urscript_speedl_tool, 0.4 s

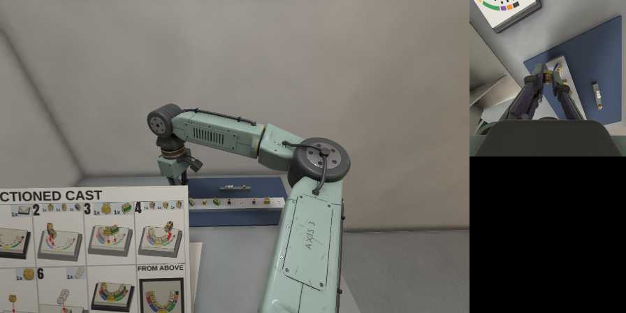R -168 421 439, 1 100 0, 40 0 92, 14. Base. Camera 519, 0 54 84, 100 0 0

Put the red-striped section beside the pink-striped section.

speedl(in_tool([0.192, -0.124, 0.000, 0.01, 0.01, 0.72]), a=5)
rq_move(240)
set_base([0.000, 0.000, 0.000])
